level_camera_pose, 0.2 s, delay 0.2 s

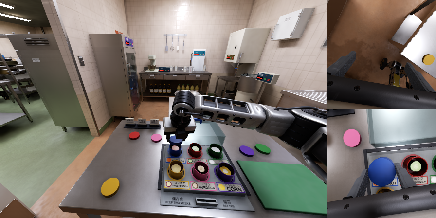R 54 326 366, -3 94 34, 100 0 8, 58. L -445 211 147, -5 99 13, 95 1 33, 110. Base. Camera 430, 0 45 89, 100 0 0
R514582342497594534600500508058 L389553287495599513595501533110 B500500500

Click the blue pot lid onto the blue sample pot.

R514585342497594534600500508040
